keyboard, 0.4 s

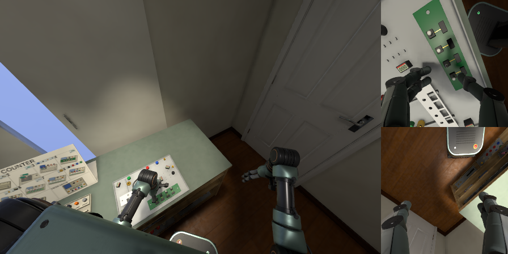R 346 651 246, 0 100 0, -97 0 23, 126, tips 0 -75 146, 12 74 147, -12 74 147. L -202 833 250, 0 100 2, 2 2 -100, 50, tips 0 34 146, 12 -33 147, -12 -33 147. Base. Head 14 46. Camera 1664, 0 72 69, 100 0 0

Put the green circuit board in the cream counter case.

L> d43 f3 w1 q24
